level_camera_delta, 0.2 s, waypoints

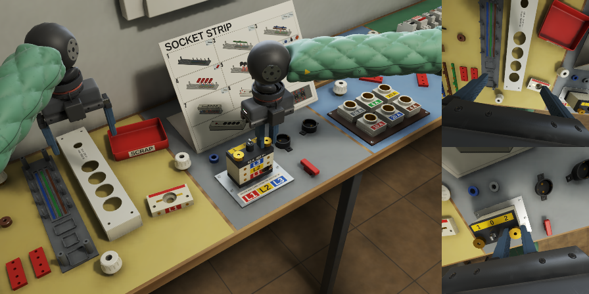R 74 641 731, 0 100 0, 89 0 45, 22. L -314 546 650, 0 100 0, 89 0 46, 110. Camera 747, -3 67 74, 100 5 0

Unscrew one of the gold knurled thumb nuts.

R500500500500442500490 L500500500500500500500
